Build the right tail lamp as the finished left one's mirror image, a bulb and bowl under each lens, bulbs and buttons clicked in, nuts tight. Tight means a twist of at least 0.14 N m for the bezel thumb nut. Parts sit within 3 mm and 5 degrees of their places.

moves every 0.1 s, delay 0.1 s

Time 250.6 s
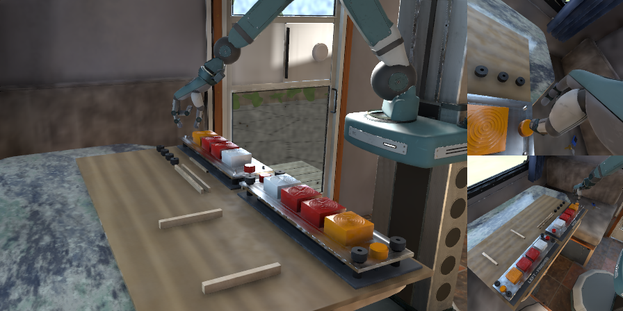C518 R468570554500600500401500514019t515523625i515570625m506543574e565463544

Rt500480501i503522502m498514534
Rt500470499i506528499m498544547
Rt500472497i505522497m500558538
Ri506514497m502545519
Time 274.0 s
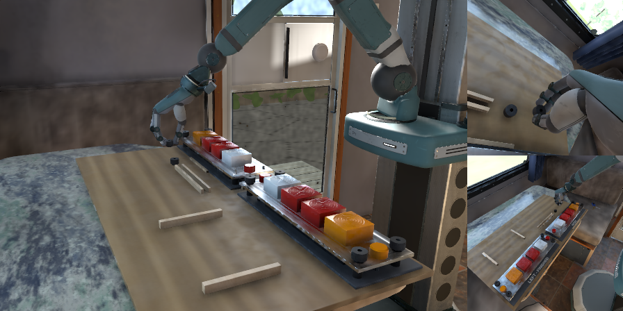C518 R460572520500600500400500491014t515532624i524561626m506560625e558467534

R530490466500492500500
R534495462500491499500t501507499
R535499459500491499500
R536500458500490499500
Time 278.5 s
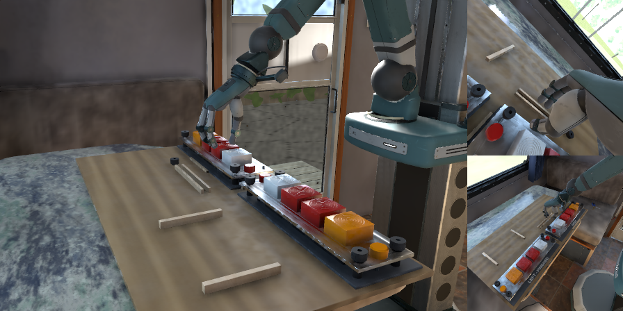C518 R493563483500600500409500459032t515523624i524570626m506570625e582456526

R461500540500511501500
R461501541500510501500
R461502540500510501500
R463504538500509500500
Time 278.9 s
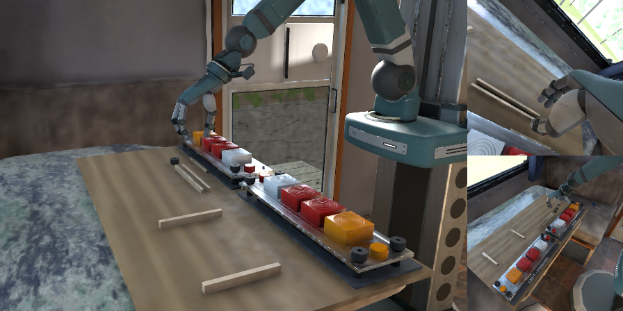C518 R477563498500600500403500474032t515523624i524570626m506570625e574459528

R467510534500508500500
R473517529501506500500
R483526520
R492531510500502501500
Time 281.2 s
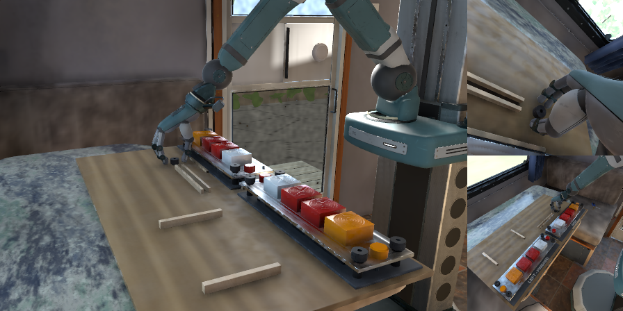C518 R463583512500600500401500485030t515524624i524569626m506570625e555470530

Rt500503500i500496500m500495500
Rt500503500i500496500m500495500
Rm500495500
Rt500503500i499496500m500495500
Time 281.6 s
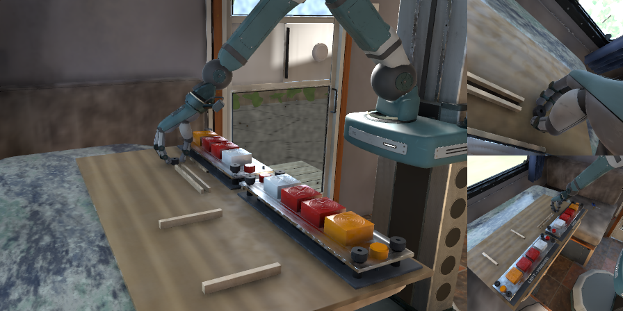C518 R463583512500600500401500485020t516528624i524563625m506564625e555470530

Rt500499500i499496500m500495500
Ri500496500m500500499
Rt500503499i500500499m500499499
Rt500509498i500500499m500498498
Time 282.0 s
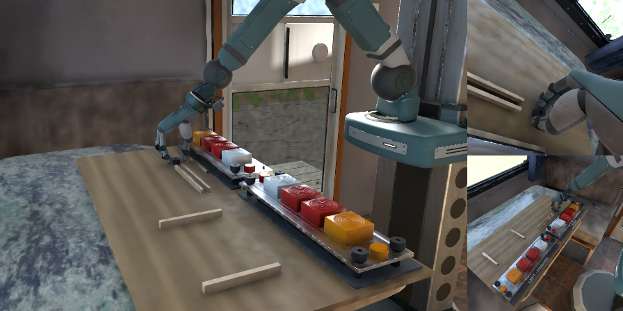C518 R463583512500600500401500485016t515527624i524558625m506559626e555470530

Rt500508499i499501500
Rt500505499m500498499
Rt500503500i499498500
Rm500497499
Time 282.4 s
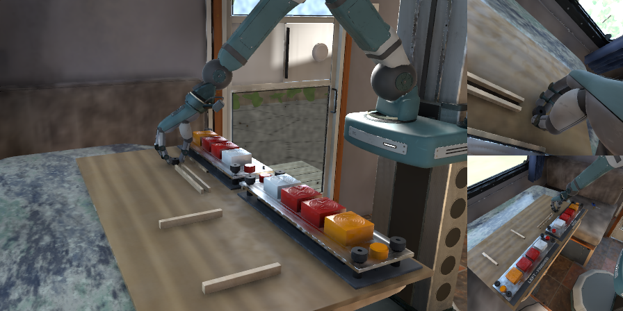C518 R463583512500600500401500485015t515530624i524560625m506560625e555470530

Ri500498499
hold
R500499500
R500493500t500505499
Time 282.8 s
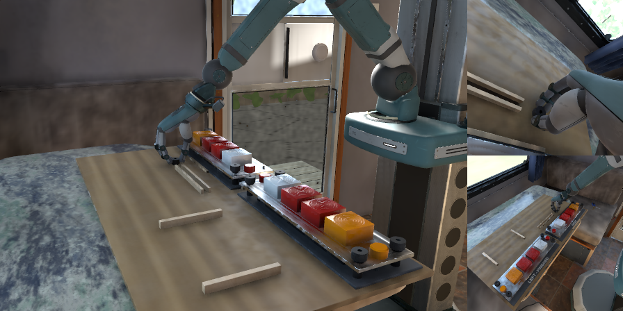C518 R463583512500600500401500485015t515529625i524559625m506560625e555470530

R500484500
R501474500
R504469498
R515472491500498500500
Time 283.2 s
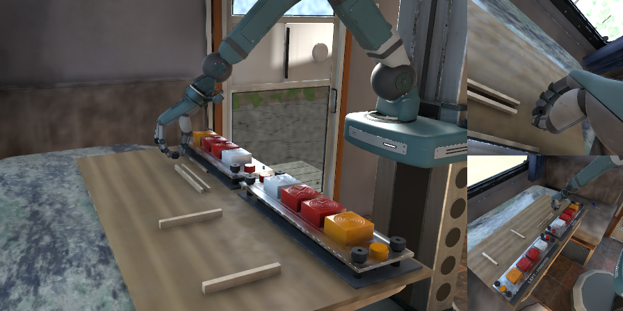C518 R463577512500600500401500485015t515529625i524560625m506560625e558468530

R528481484500496500500
R538489479500494500500m500497499
R542495476500493500500t500506499
R545498473500492500500t500506498
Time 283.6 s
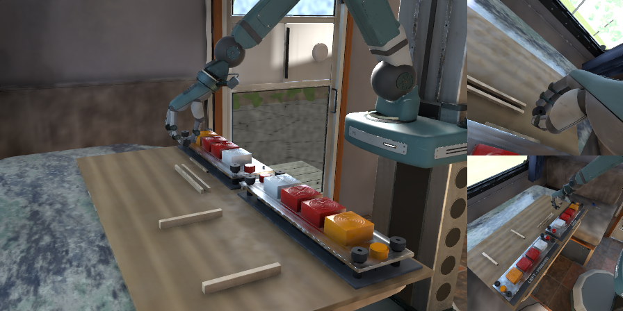C518 R473569506500600500402500480015t515530624i524560625m506560625e569461530

R547500472500492499500
R547500472500491499500m500496499
R547500472500491499500
R546501472500490499500
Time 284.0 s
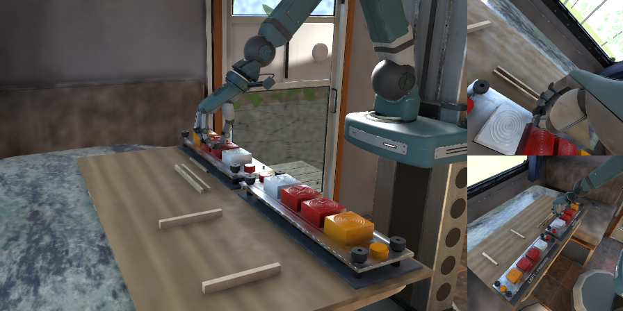C518 R492568496500600500405500468015t515530624i524560625m506560625e580456529

R544501473500490499500
R541503475500491500500
R537505477499491500500
R526508483500494499500
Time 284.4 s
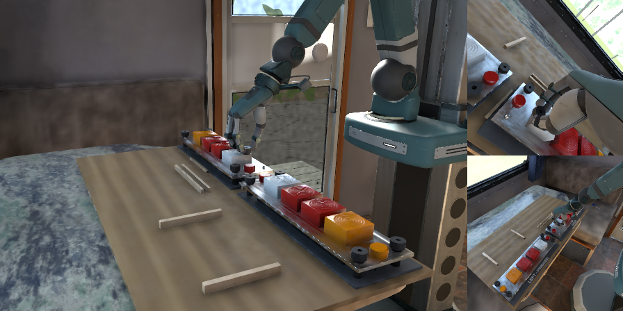C518 R510569486500600500410500456015t515530624i524560625m506560626e590453529

R515509489500496499500
R507507494
hold
hold
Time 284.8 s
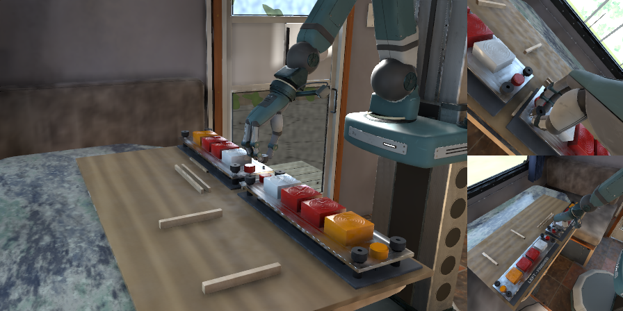C518 R518572482500600500414500450015t515530624i524560625m506560626e591453529

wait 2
R500500500
hold
R499501500
R499502500
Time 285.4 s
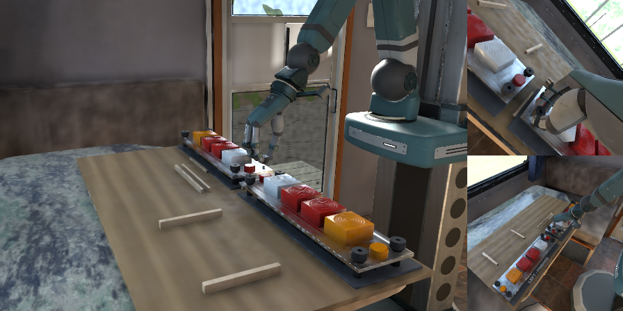C518 R518572482500600500414500450015t515530624i524560625m506560626e591453528

R499503500
R500504501
R500505501
R500505500
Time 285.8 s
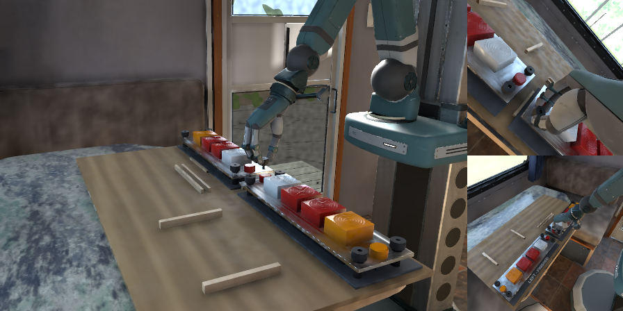C518 R518573482500600500413500450015t515530624i524560625m506560626e590453528

R500504500
R500503500
Rt501504499m500496498
hold
hold
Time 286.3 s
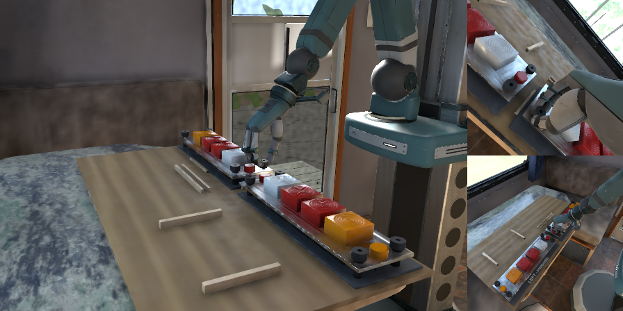C518 R517575482500600500413500450015t516529624i524559625m507559625e589454527

Rt500503499i500499500m500498499
Rt500501500i500501500m500500501
Rt500498500i500503500m500502500
Rt500498500i500503500m500503500
Rt500498500
hold
R500497500t500501500
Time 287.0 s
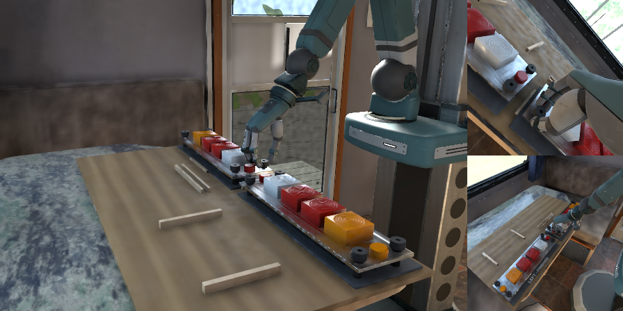C518 R517575482500600500413500450020t515527624i524562625m507561625e589454527

R500492500
R500487500i500502500m500504500
R500486500
R499489500507491501500t500496500i500507500m500508500
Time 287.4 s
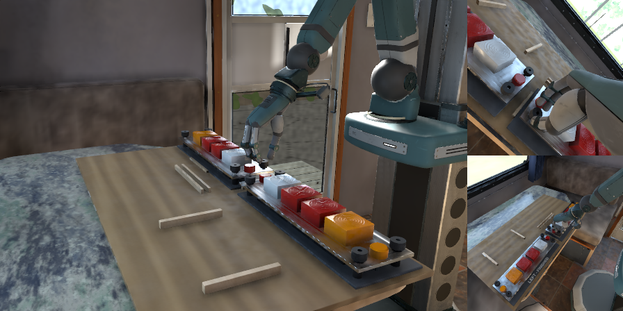C518 R518571482500600500413500450021t516528624i524563625m507564625e591453528

R498494501519474503500
R497497502527460504500
R497498503529454505500t500498500
R498498503528452504500
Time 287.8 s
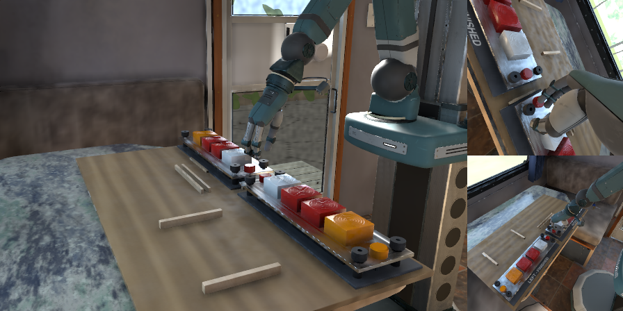C518 R516569483490596525439514422031t515524624i524569625m507570625e592453529

R498498503527451503500
R498498502525450502500
R498498501523449501500
R499498500521449501500
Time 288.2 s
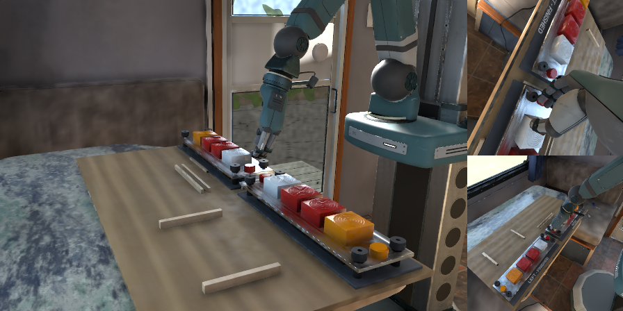C518 R514567485461582542500545411031t515524624i524570625m507571625e589454526

R499499500520448500500
R499500499518448499500
R499501498517448497500
R499500497515448496500
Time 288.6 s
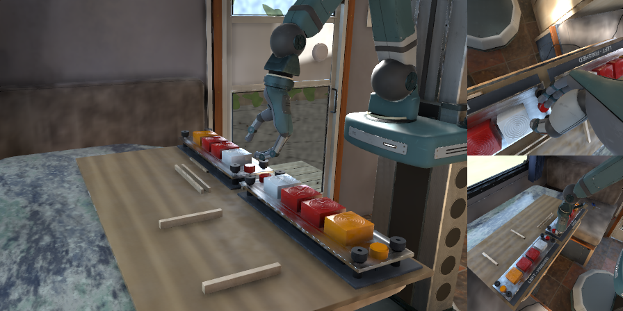C518 R513567484438573527550564441031t515524624i524570625m507571625e587455524

R500501497513448495500
R500501496511448495500
R499501496509448493500
R498501496506459494500
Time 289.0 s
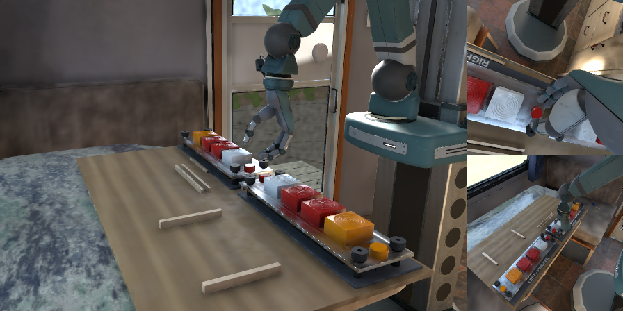C518 R513567481437576487576565511032t515524624i524570625m507571625e584456522

R499501498503479496500
R500500499
hold
hold
R500505500
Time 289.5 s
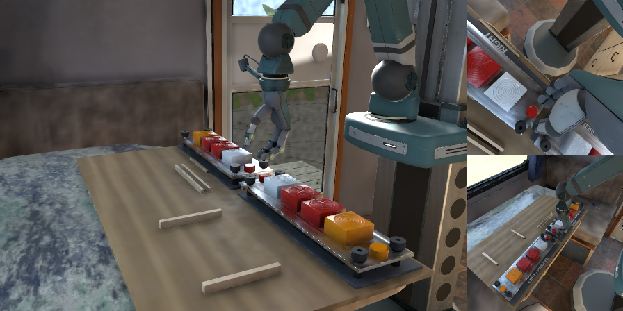C518 R513567480446580474572560535032t515524624i524570625m507571625e582457520

R500510500500504500500
R499509502500523500500
R498505504500545501500i500502501
R498504504500558501500
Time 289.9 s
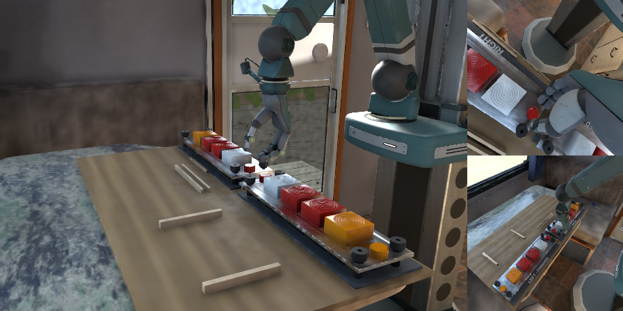C518 R514569480443580481576560526029t515524624i524568625m507568624e581457519

R499504505500561501500i501504501m500504502
R500504505500561500500i501505501m500505502
R501503505500561500500i501506501
R502504505500561500500i501507501m500506502
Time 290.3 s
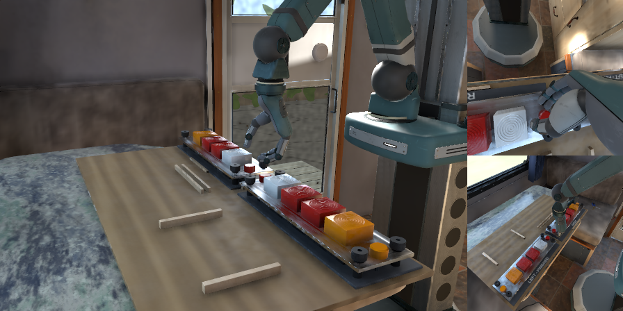C518 R514569484448580529570560461029t515524624i523567625m506567624e578459517

R504504504500561501500m500507503
R505504503500561501500i501507501
R505504502500561500500i501508502m500508503
R505504501500562500500
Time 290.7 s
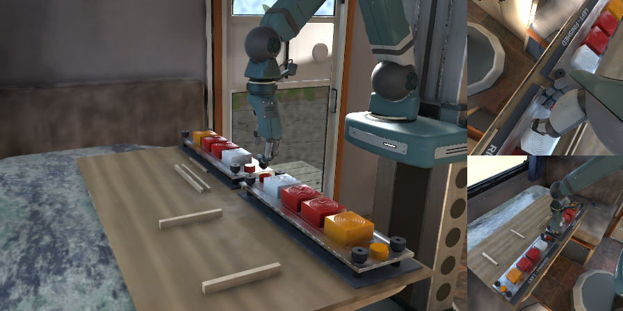C518 R517569486487580559517560422029t515524624i524568625m506568625e576460517

R505504500500561500500i501508502m500508503
R505505498500561500500i501509501m500509502
R505505497500561499500m500509502
R504505497500561499500i502510501
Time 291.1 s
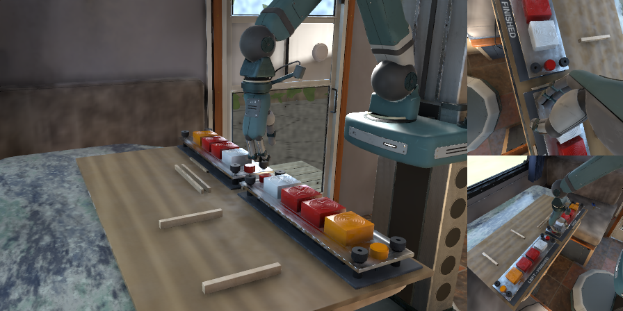C518 R521569485536580548452560436029t515524624i523568625m506568625e575460519

R503504496500561499500m500510503
R502504495500561499500i502511502m500511503
R501505494500561499500
R500505494500561499500m501511503
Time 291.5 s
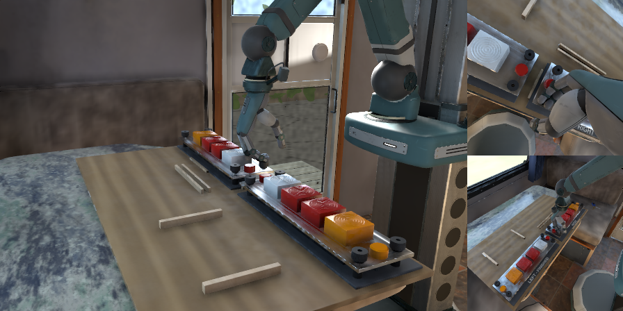C518 R523569482560580504420560494030t515524624i523569625m506569625e577459521

R499505494500561499500i502511501
R497505495500561499500
R496506495500560499500i502511501m501511502
R496506496500560499500
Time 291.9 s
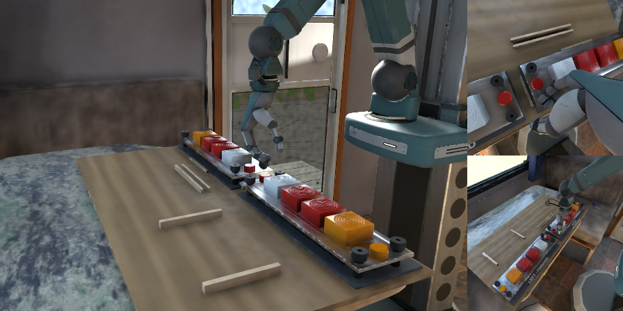C518 R522569479546580462438560550031t515524624i523569625m506569625e580457522

R495506497500561499500
R494506498500561500500i502511501
R494506499500561500500
R495506501500561500500m501511502
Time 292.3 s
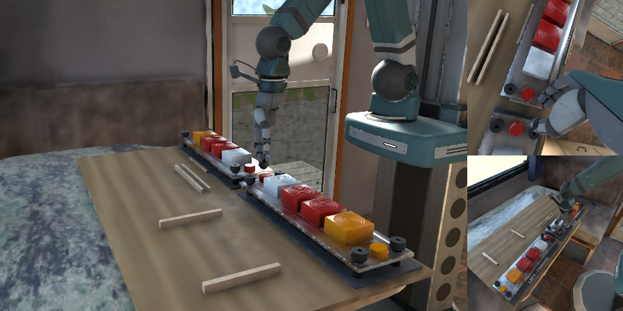C518 R518569477496580440506560580031t515524624i524570625m506570625e582457522

R495505502500557500500m501511503
R497500502500537500500i502510502
R500496501500512500500m501510503
R502496500500480500500
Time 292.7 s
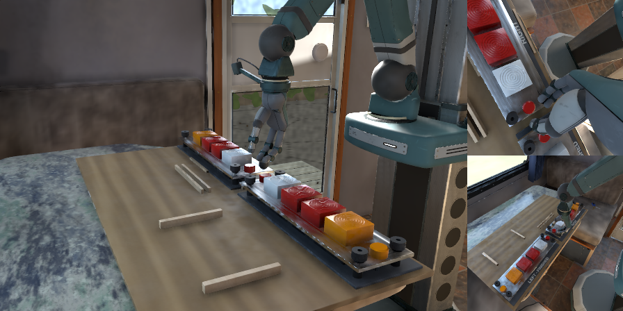C518 R514569478457580458557560556034t515524624i524572626m507572626e582457521

R504499499500455500500i501505500m501505500
R504500499500442500500i500502500m500501500
R504501499500439500500i500500499m500499500
R504501499500439500500i499498499m499497499
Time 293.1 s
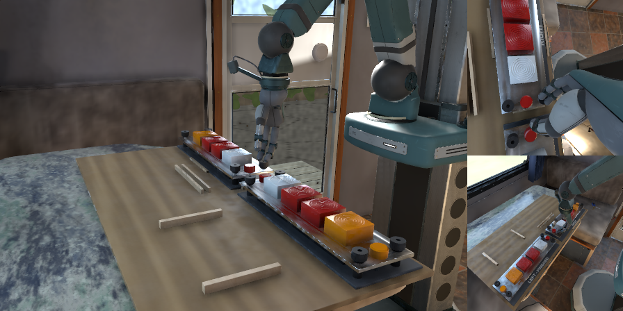C518 R516567477482580443524560576040t515523624i525578627m507579627e583456522

R505501500500439500500i499497499m499494498
R505500502500440501500i499495500m499494498
R504500503499440501500i499495500m500495499
R503500503500440500500i499496500
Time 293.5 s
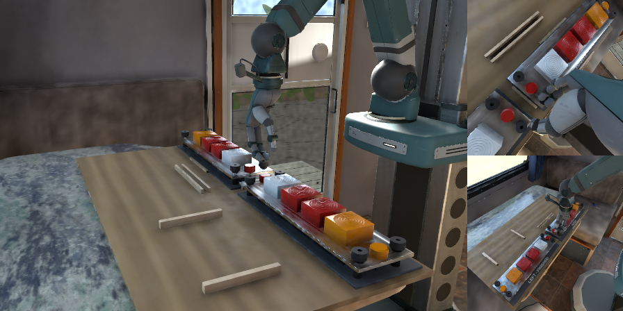C518 R520568478532580449458560568036t515523624i524575626m506573626e581457523

R503500504500440500500
R502500505500439500500
R501500505500439500500i500499500
R499500505500440500500
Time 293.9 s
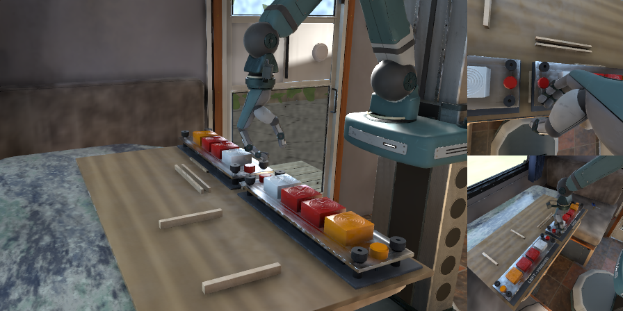C518 R523568481559580491421560513033t515523624i523571626m507571625e578458522

R499500505500440500500
R498500504500440500500
R497501504500440500500
R496500503500440500500
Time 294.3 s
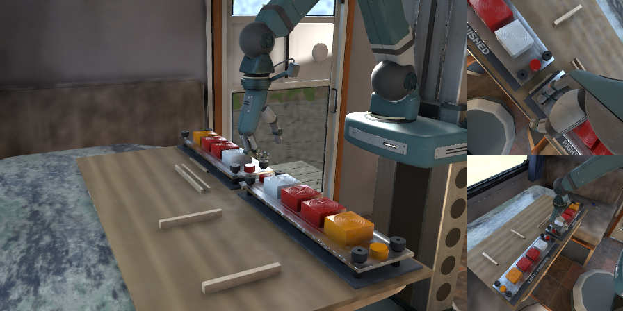C518 R522568485546580539439560449032t515523624i524570626m507570625e576459519

R496500502500440500500
R495500501500440500500
R495500500500440500500
R495500499500440500500
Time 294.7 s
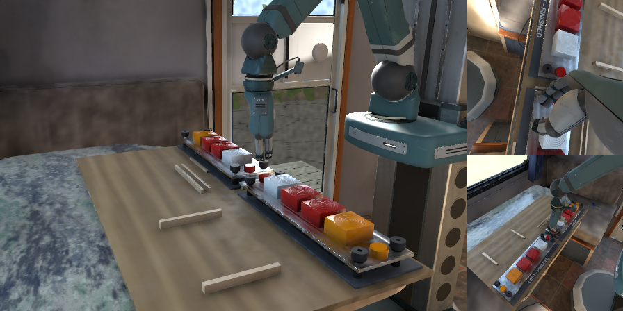C518 R518568486501580560498560420032t515523624i524570626m507570625e576460518

R496500498500440500500
R496500497500440500500
R497500497500440500500
R498500496500440500500
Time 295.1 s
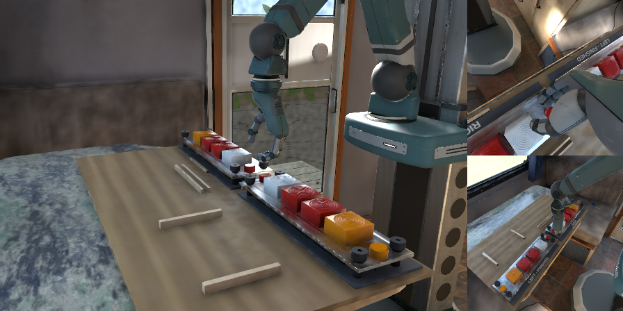C518 R514568485455580540559560446032t515523624i524570626m507570625e579459518

R498500496500439500500
R500500496500439500500
R500500496500444500500
R501499497500464500500
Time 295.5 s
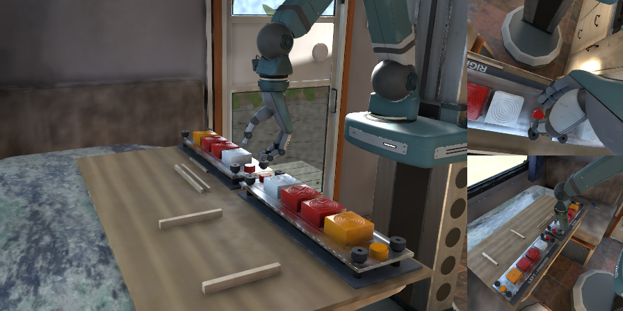C518 R513568481440580492579560510032t515523624i524570626m507570625e581457520

R500500498
hold
R500500500500500500500
hold
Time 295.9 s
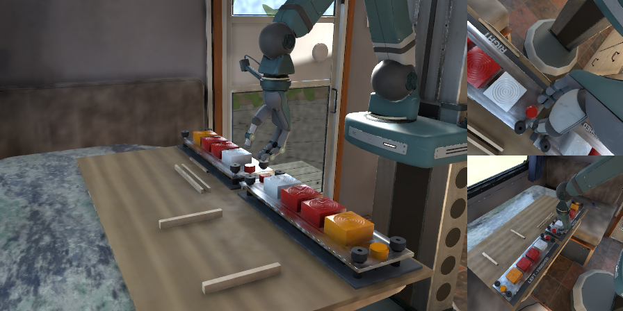C518 R514568479446580474572560534032t515523624i524570626m507570625e582457521

hold
R499506500
R499511500500504500500
R499509502500524500500
R498505503500545500500
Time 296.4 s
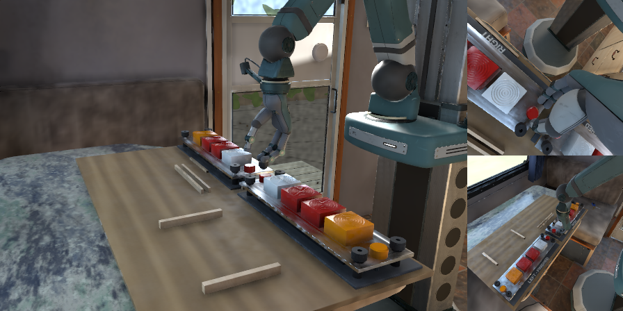C518 R514569480444580477574560531029t515523624i523568625m507568624e581457520

R498505504500558500500i501504500m500503501
R499504505500561500500
R500504505500561500500i501505501m500505502
R501504505500561501500i501506501m500506502
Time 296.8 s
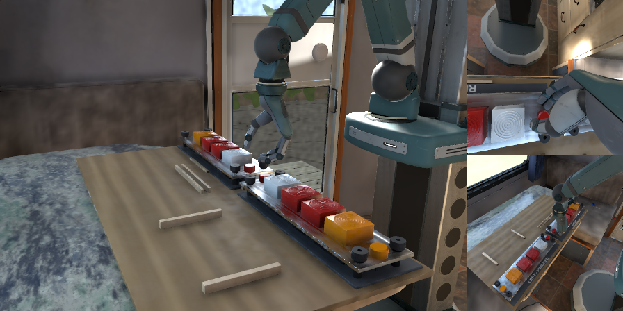C518 R514570483445580524574560469029t515524624i524567624m506567624e579459518

R503504505500561501500m500506502
R503504504500562500500i501507501m500507502
R504504503500562500500
R505504502500561500500i501507501m500508502
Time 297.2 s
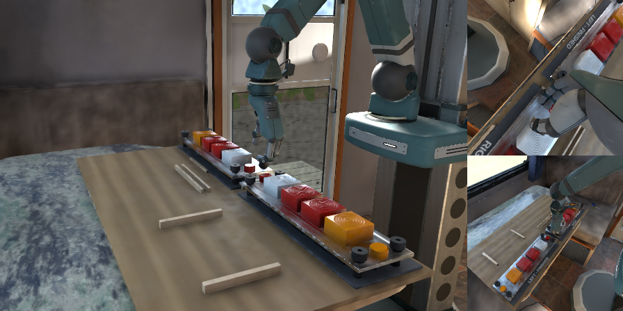C518 R516570486482580557525560424029t515524624i524568625m506568624e576460517

R505505501500561500500i501508502m500508503
R506505500500561500500
R505505499500561500500i501509502m500509503
R505505498500561499500
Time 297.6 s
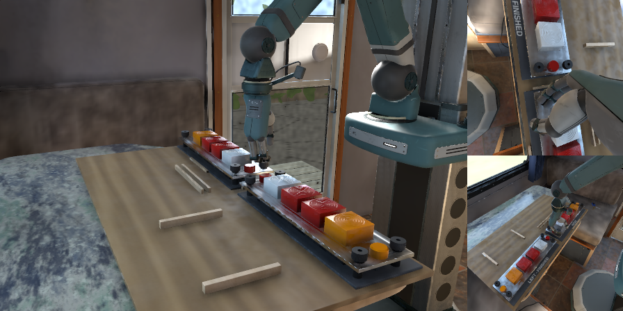C518 R520570486530580551458560431029t515524624i523568625m506568625e575460518

R504505497500560499500m500510502
R504505496500561499500i501510501
R503505495500561499500i502511501
R501505494500561499500m500510503
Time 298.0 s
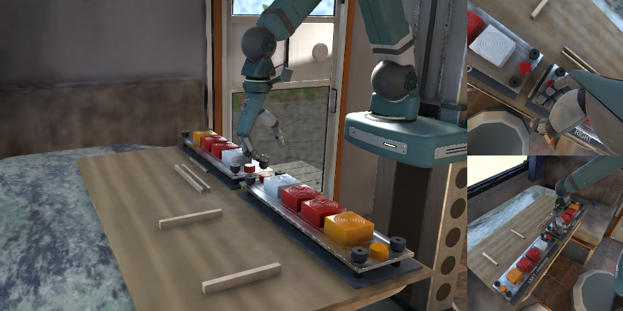C518 R523570483558581510421559486030t515524624i523569625m506569625e576459520

R500505494500561498500i502511502m500511503
R499505494500561498500m501511503
R498505495500560499500
R497506496500561499500
